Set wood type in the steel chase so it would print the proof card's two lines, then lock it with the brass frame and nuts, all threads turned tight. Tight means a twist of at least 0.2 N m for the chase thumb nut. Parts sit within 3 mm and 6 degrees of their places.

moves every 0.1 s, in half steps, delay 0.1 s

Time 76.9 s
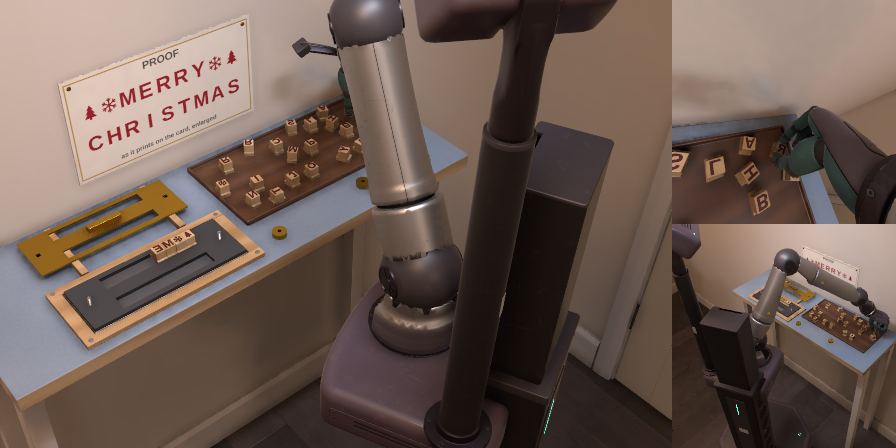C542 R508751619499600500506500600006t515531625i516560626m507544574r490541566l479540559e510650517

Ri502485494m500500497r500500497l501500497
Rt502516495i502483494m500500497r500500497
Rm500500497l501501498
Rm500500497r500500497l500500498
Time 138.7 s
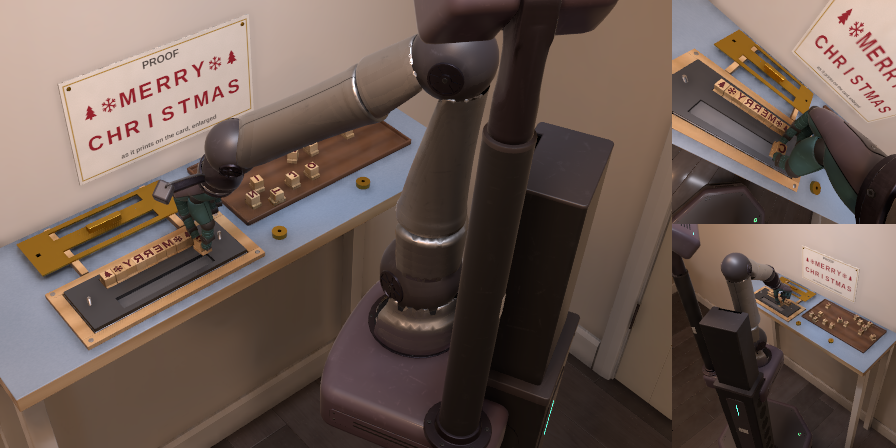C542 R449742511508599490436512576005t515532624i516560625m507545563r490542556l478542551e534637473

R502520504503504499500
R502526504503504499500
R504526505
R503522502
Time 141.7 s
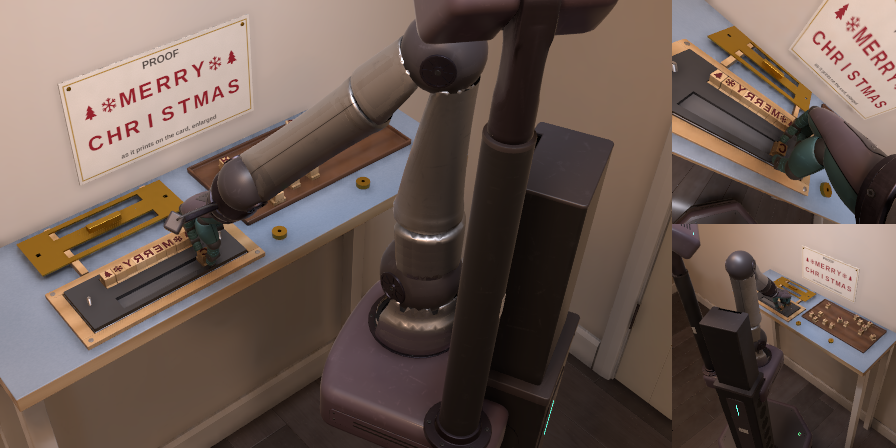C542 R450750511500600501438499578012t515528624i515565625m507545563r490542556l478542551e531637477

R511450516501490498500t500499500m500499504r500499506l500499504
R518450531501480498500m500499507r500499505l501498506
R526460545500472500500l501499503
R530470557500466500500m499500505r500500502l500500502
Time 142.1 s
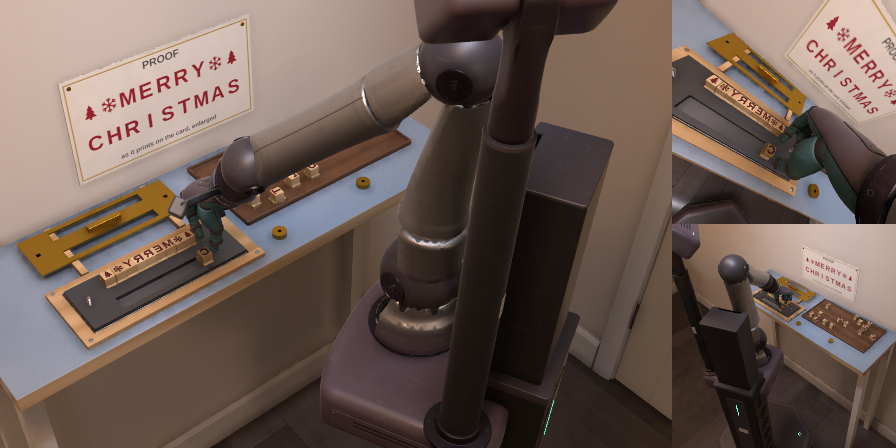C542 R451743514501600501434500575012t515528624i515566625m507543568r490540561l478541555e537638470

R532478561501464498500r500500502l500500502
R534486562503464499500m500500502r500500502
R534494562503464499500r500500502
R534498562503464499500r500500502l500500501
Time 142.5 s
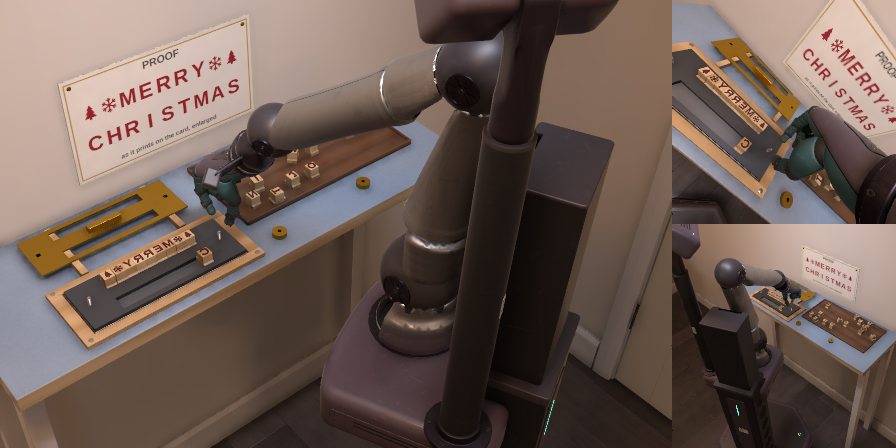C542 R456739524501600502420500560013t515527624i515566625m506543573r490540564l478540558e541638468

R534500562501464498500m500501501r500500502
R536500566501462498500
R541500574503458499500l501499501
R542498579504454500500
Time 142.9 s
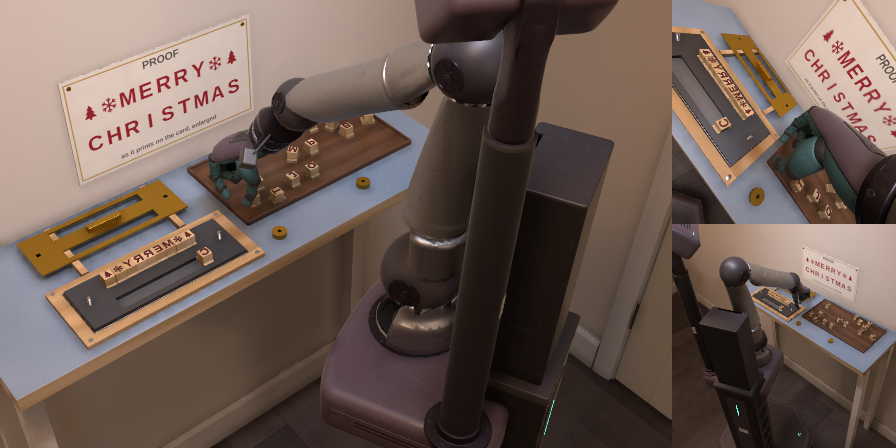C542 R462739534502600502409501542013t515527624i515566625m507544574r490540566l478540558e539638473

R549498591504446500500
R557498611504436500500
R568498627504426500500e389520614
R573500637504420500500
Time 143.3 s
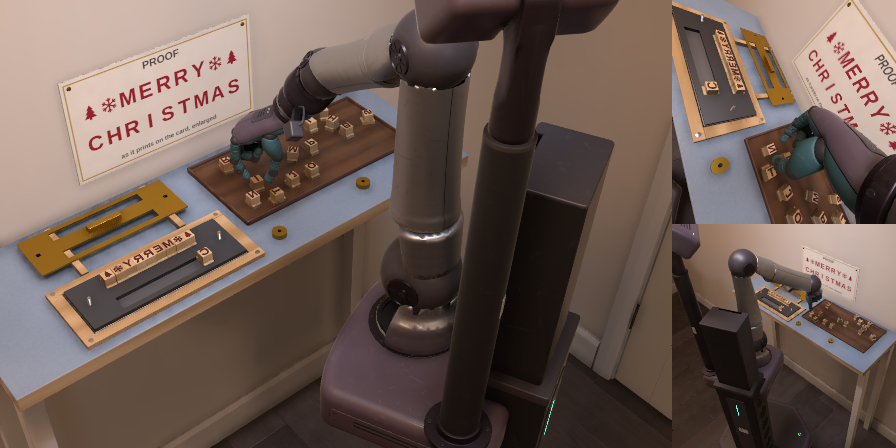C542 R470739550501600504401500513013t515527624i515566625m507544574r490540566l479539559e526638481

R576500637504418500500
R576500637503418502500
R576502634503418502500
R577506635503418502500
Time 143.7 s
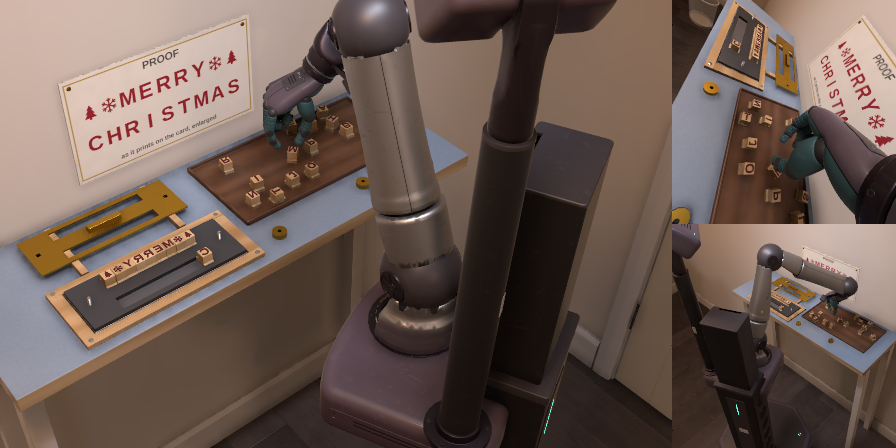C542 R482738574498600507406500466013t515527624i515566625m507544574r490540566l479539559e510645506

R575512631503420502500
R570522624503426502500
R558526602502438501500
R540522571502458501500
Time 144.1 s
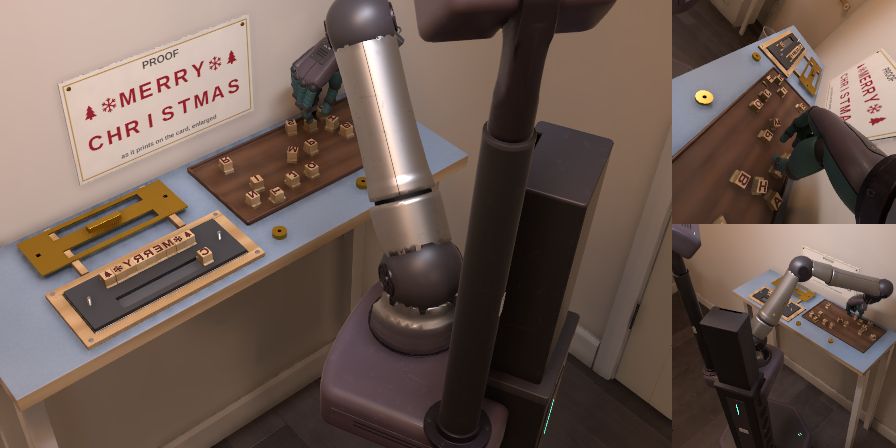C542 R495740597493600506432500426013t515527624i515566625m507544574r490540566l479539559e510662534

R523512538502476501500e521546545
R509504515
hold
hold
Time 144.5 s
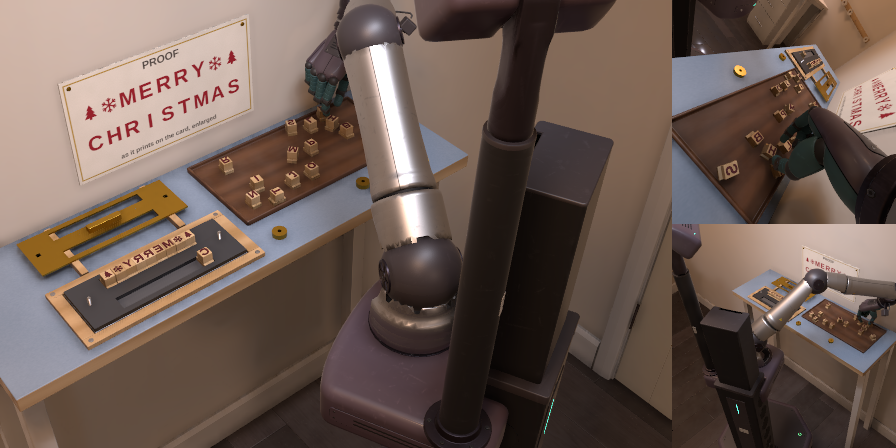C542 R500744607491599505448500414013t515527624i515566625m507544574r490540566l479539559e514673544

hold
hold
R500508496
R500518496
R500528496
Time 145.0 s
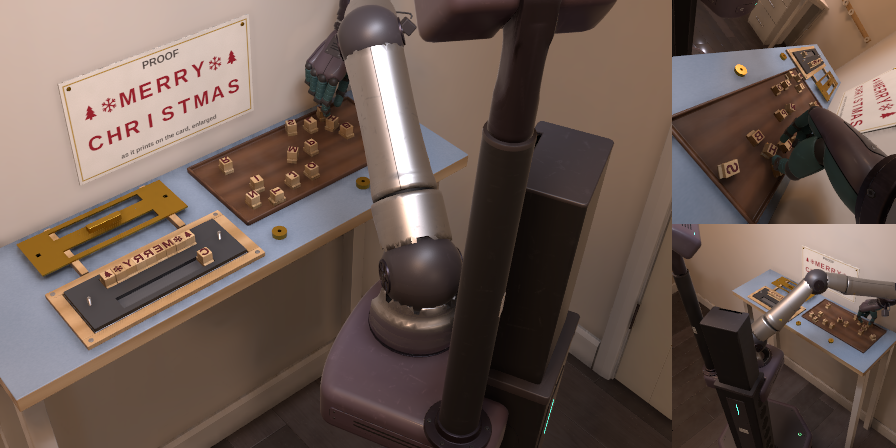C542 R500745607491599505448500414013t515527624i515566625m507544574r490540566l479539559e514673545

R500532496
R502526497
R502518497t500504500i500495500
R501508498
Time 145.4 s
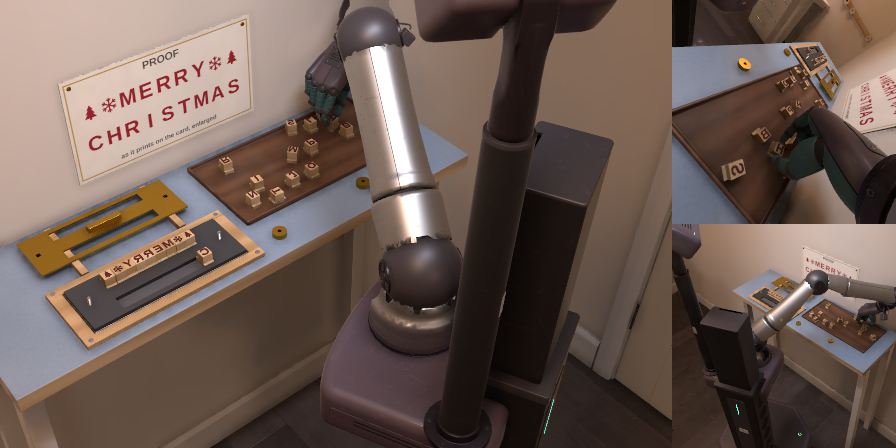C542 R500750607491599505448500414013t515528624i515566625m507544574r490540566l479539559e513674545

Rt500504500i501495500
Rt500504500i501495500
Rt499500500i500498500
Rt500506498i500493497m500500499r500500499l500500499
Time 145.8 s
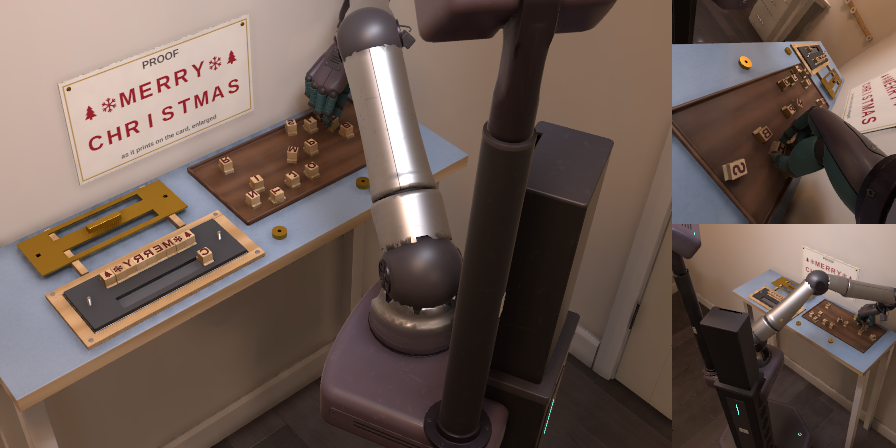C542 R500751607491599506448500414007t515531624i516561626m506544574r490540566l479539559e513674546

Rt501512496i502488495m500500497r500500497l500500497
Rt502516495i502486495l501500497
Rm500500497r500500497
Rm500500497r500500497l501501498
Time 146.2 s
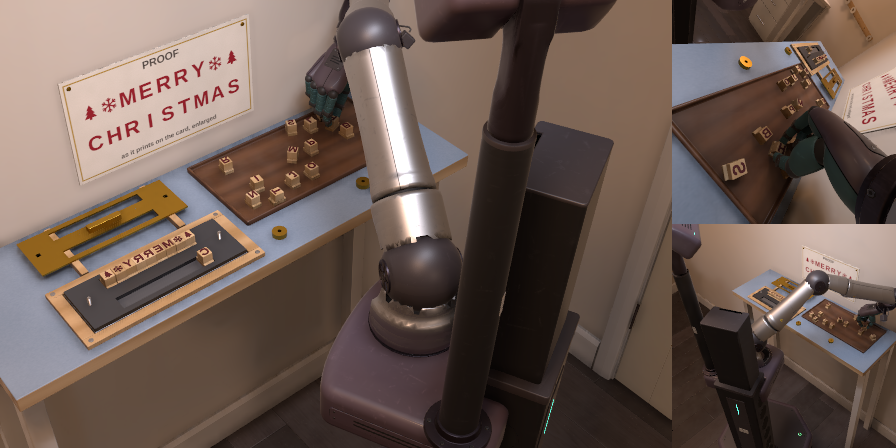C542 R500751607491599505448500414005t515532624i516560625m507544572r490540563l479539557e513674546

Rm500500497l500500498
Rm500500497r500500497l500500498
Rm500500497r500500497l500500498
R501492498
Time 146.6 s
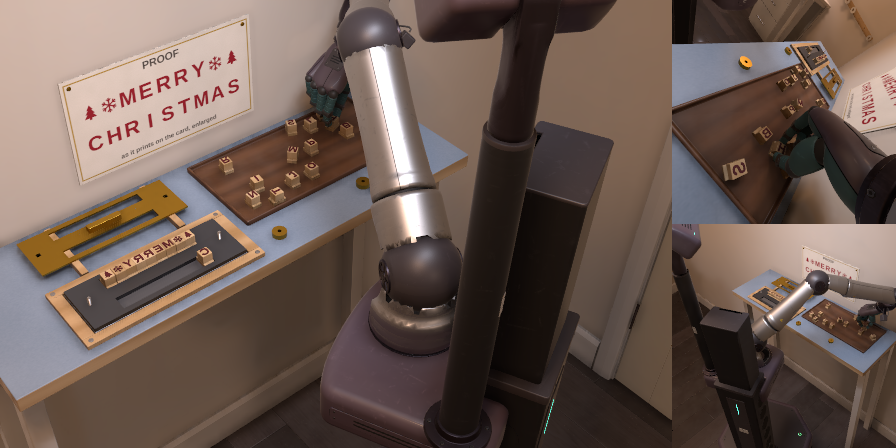C542 R500751607491599505448500414005t515532624i516560625m507544568r490540560l479540554e513674546

R501484498m500500497r500501498l500501498
R500462496500502500500
R496444488500504500500m500500497r500501498
R484436466503516499500
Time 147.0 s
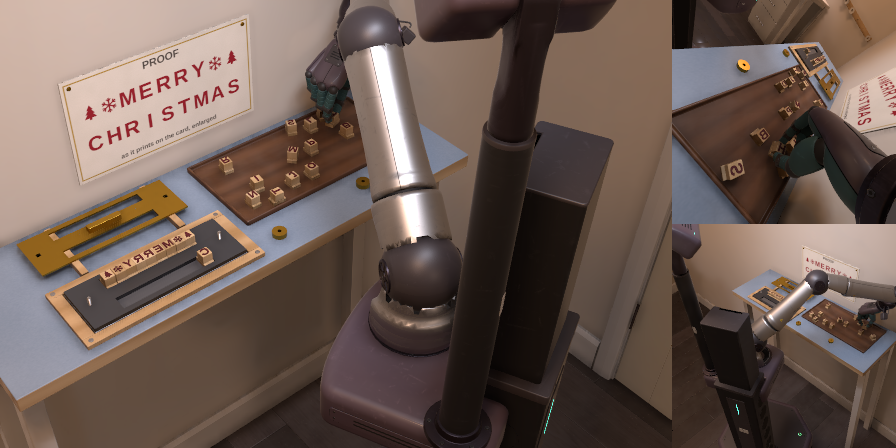C542 R500747606491599505448500415005t515532624i516560625m507544565r490540558l478541552e513674545

R468440439503530499500m500501498r500501499l500501499
R450458408503548499500
R438474386502562497500e482396369
R428490371502570497500r499502499e486400351
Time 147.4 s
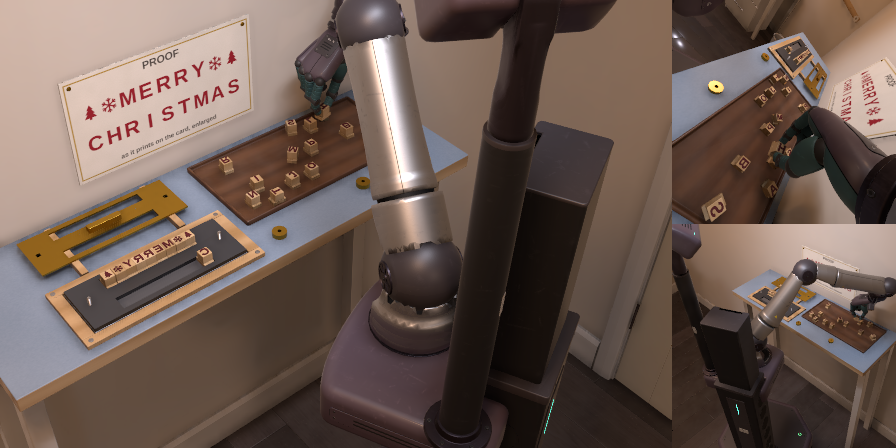C542 R494738596493599509432502427006t515532624i516560625m507545563r490541557l478542551e513662534

R427496365502572497500
R428500364502574497500
R428498364502574497500
R427498365500574496500
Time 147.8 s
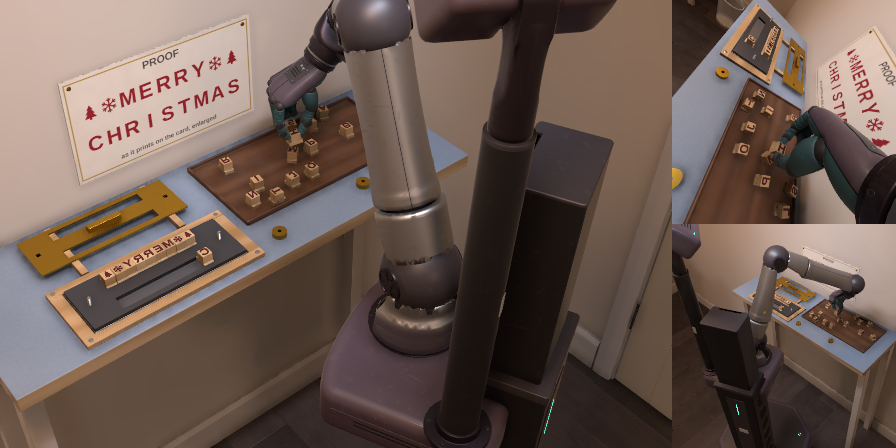C542 R481738574500599512408505462006t515532624i516560625m507545563r490543556l478542551e512645508

R428500368500572496500
R432500376499568497500
R439500385499562497500
R444500398499556497500
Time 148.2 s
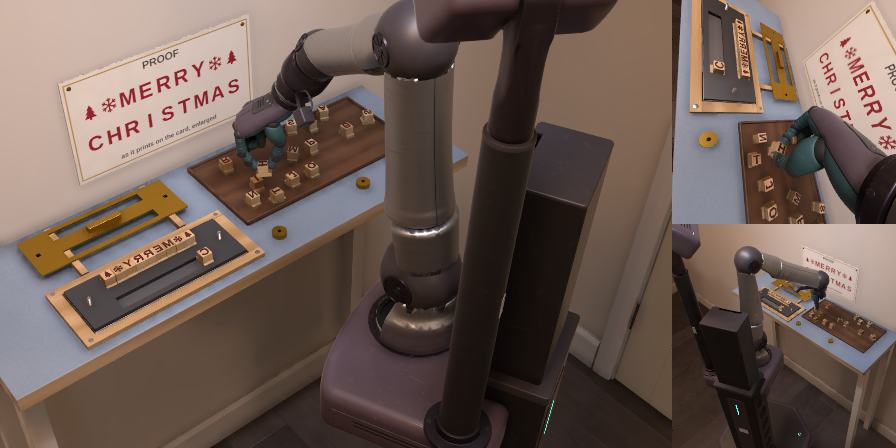C542 R469738551508599510400508504006t515532624i516560625m507545563r490543556l478542551e524638483

R450500411501550498500
R453498422501546498500
R455498426500544500500
R457500427498544499500
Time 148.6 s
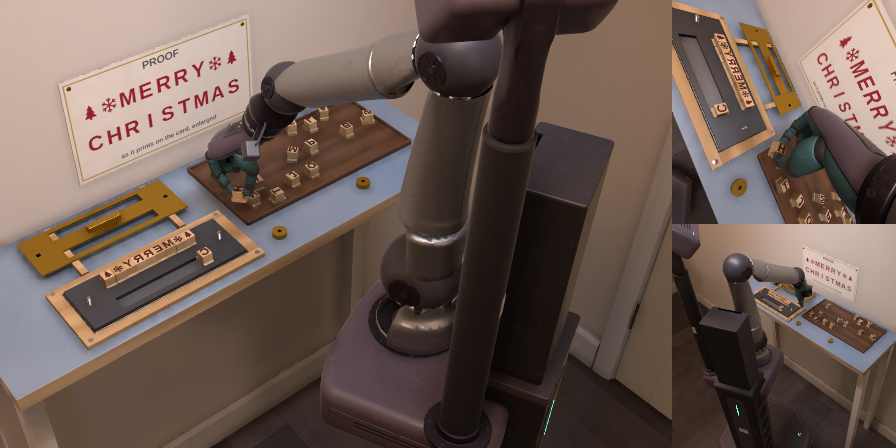C542 R461738535512599507406509532006t515532624i516560625m507545563r490543556l478542551e535637475

R457502427498544499500
R459504426498542499500
R456510424498544499500
R455518419498548499500
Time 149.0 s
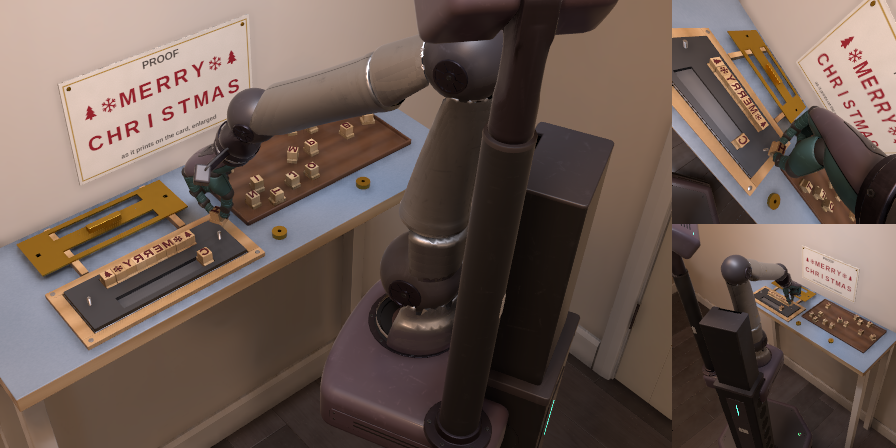C542 R453738522515599503417511555006t515532624i516560625m507545563r490543556l478542551e537637473

R453522422498548499500
R463520438498538499500
R477514462499526502500
hold
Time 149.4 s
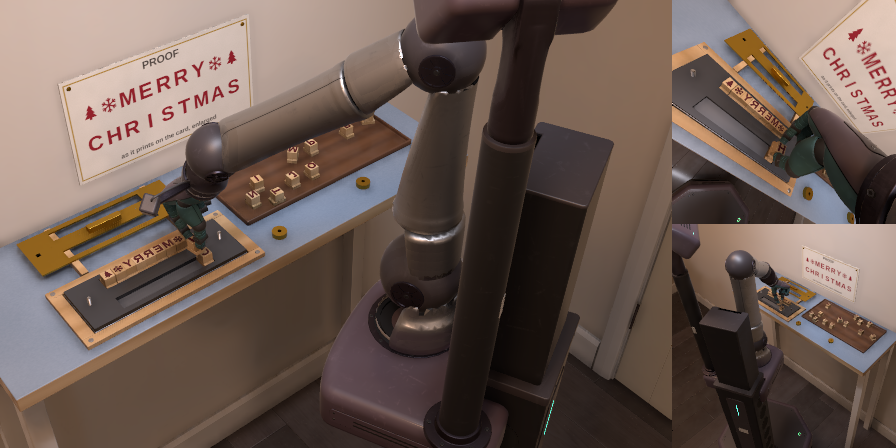C542 R446742509516599499433512573006t515532624i516560625m507545563r490543556l478542551e531637477

R499502494
Rt503514495
hold
hold
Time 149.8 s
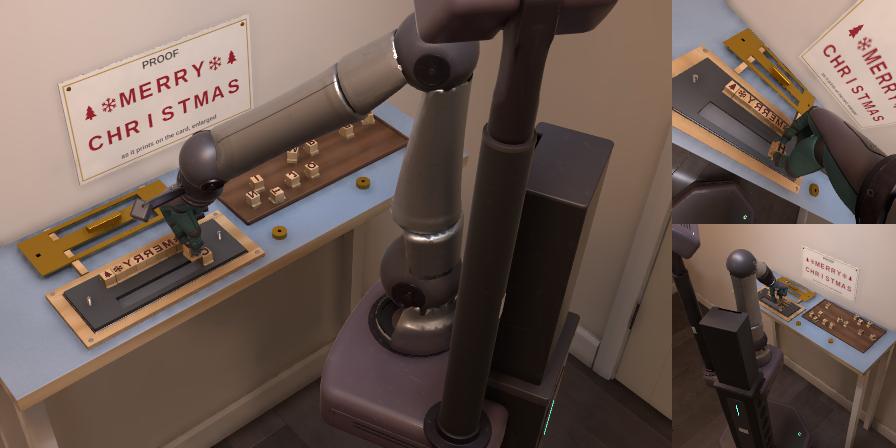C542 R445743508515599498436512576005t516533624i516560625m507545563r490543556l478542551e529637478

hold
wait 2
R502500504
hold
hold
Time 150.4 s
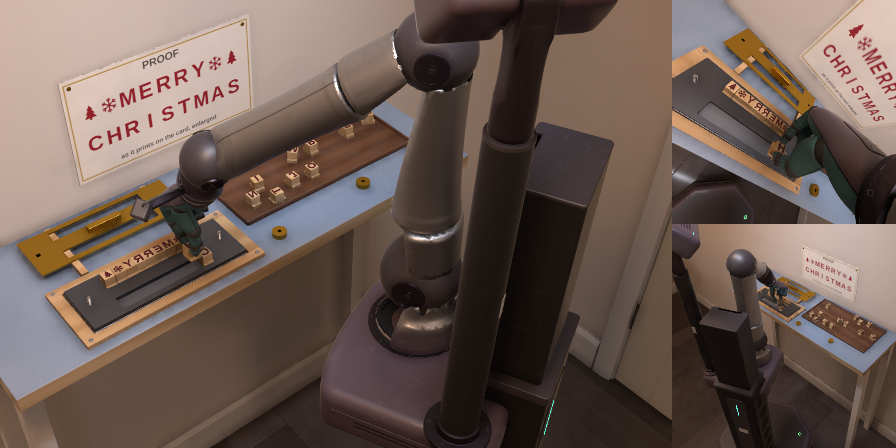C542 R445743508515599498436512576005t517533623i516560625m507545563r490543556l478542551e529637478

hold
R504508500503494502500t500513496
R509516501507488504500
R509524501
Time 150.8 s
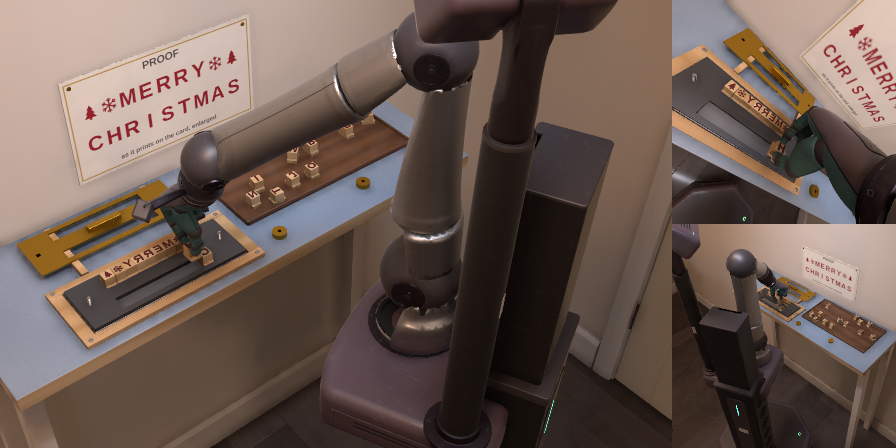C542 R446743508515599499435511575005t516533623i516560625m507545563r490543556l478542551e529637478

R508524503502494504500
R505522503
R504516505
R502510504502500501500
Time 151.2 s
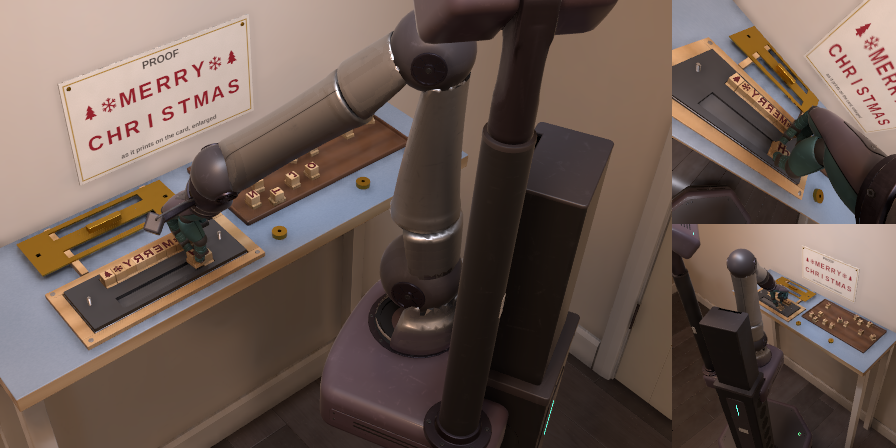C542 R446747509513599501431508572005t516533624i516560625m507545563r490543556l478542551e528637478

R501506503503500502500
R502504501510500506500
R506506499512500510500
R508506495514500511500
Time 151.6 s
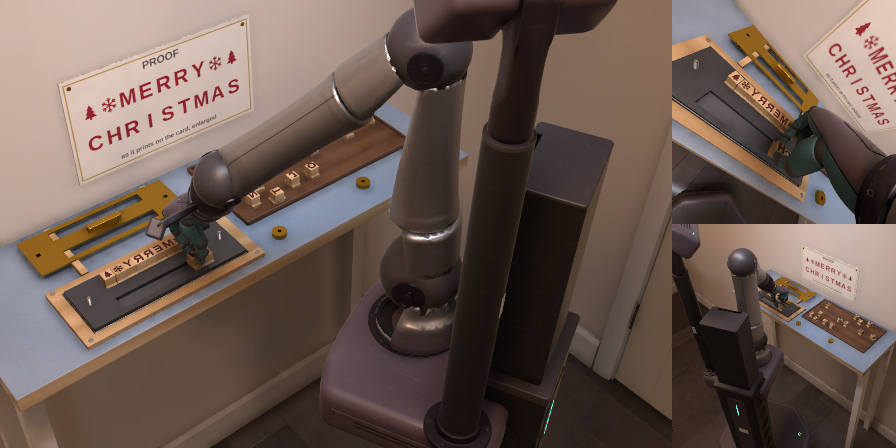C542 R446749509511599505431504573006t516533624i516560625m507545563r490543556l478542551e527637478

R508506495511500509500
R505504496507500507500
hold
hold
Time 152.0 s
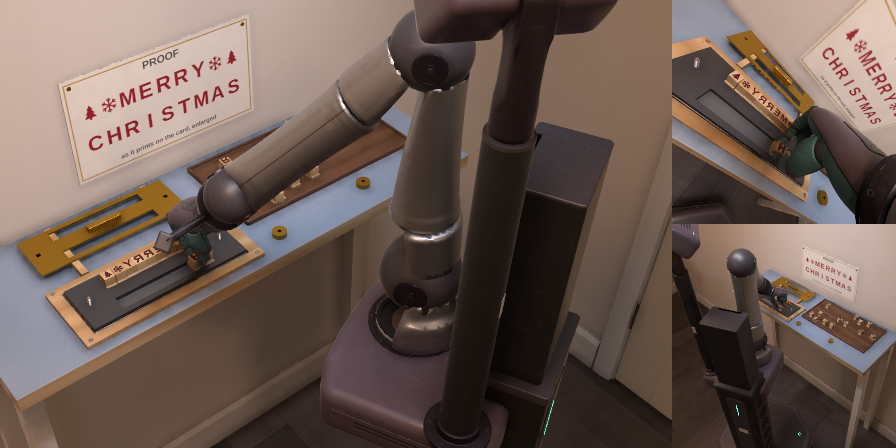C542 R447750509505599511431496573005t516533624i516560625m507545563r490543556l478542551e528637478

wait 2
R502500501t500507498i501492498
Rt500499500i500499500
Rt500498500i500502500
Rt500497500i500503500
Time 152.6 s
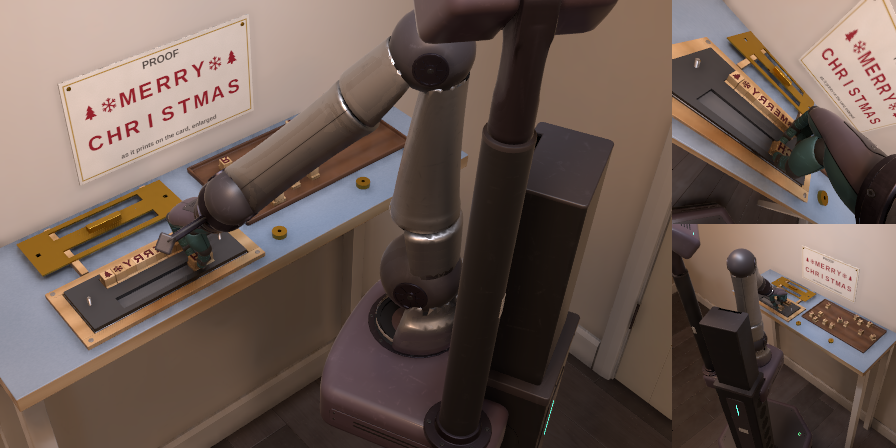C542 R447750509505599511431495573007t516532624i515562626m507545563r490543556l478542551e528637478

hold
Rt500498500
Ri500502500m500500502r500499502l500499501
Rm500498507r500498506l501498505
Rt500499501m500497507r500499504l500499504
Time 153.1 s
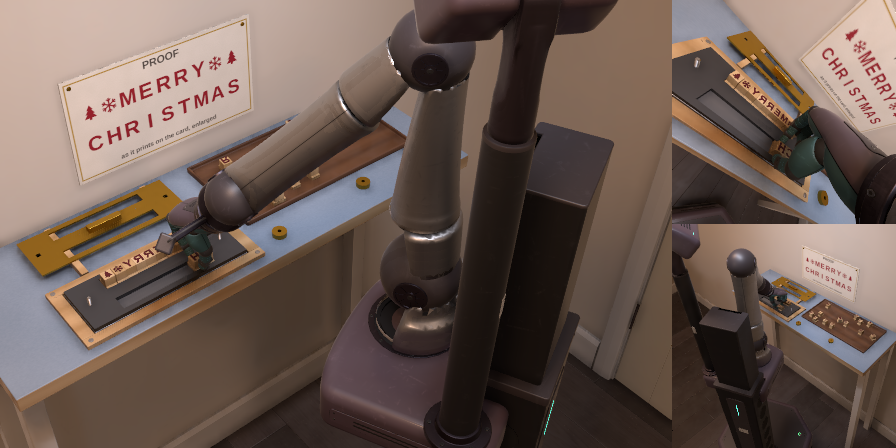C542 R447750509505599511431496573012t516529624i515565626m507545564r490542557l478541552e528637478

Rt499499501m499500505r500499503l500499503
R502496501m499501504r500498504l501498503
R502490501m500501504l501499503
R502474504m500499503
